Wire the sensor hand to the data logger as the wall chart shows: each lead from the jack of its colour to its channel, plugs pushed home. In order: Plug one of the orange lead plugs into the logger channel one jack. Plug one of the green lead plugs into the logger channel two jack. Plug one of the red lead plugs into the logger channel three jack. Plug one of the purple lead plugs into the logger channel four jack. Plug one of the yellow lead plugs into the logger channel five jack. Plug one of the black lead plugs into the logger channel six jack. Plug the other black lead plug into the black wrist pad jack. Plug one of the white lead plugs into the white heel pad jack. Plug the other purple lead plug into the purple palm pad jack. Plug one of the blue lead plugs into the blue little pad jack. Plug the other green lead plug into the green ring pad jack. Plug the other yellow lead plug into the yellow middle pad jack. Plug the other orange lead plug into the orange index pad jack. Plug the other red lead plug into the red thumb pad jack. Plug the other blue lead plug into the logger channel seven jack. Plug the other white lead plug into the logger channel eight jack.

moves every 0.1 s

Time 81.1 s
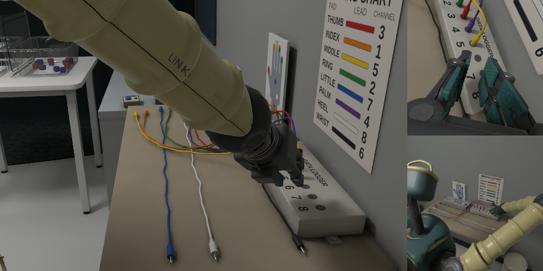C522 R537579401545564562589477460023e445471292

R501501490484492506500
R501501490484491506500e500486519
R501500490484491507500e502489519
R501500489484492507500e503489522
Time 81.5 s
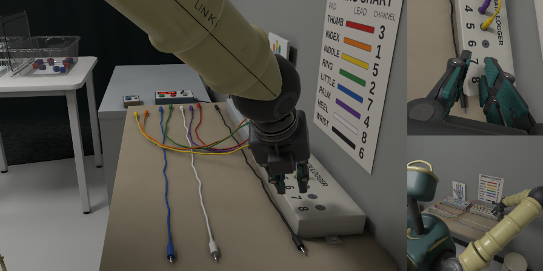C522 R538579396529583548595479479023e445465301

R501500490484492506500
R500500490484491507500
R501500490484491507500
R501501490484491506500
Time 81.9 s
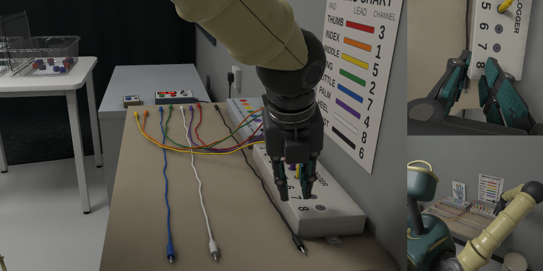C522 R538579391515594530599485496023e447461310

R501502490484491506500
R501504491484492506500e509499529
R501511494484492506500
R500517496485492506500
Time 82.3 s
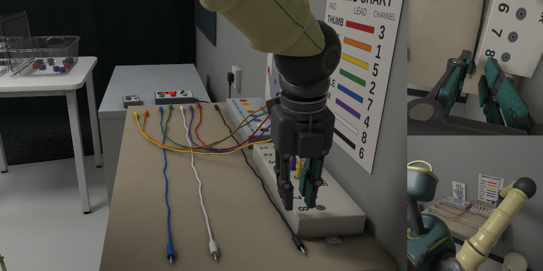C522 R538581387505599512599493509023e450460323

R500517499489494505500
R500513500493496503500
R499508499496498501500
R500503500
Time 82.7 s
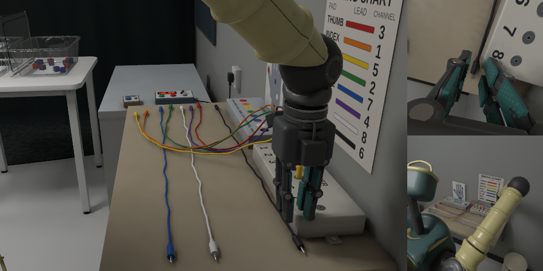C522 R538587386500600500599500516023e454463331

R500500501
hold
R500500498500500500497
R504500487500502500500
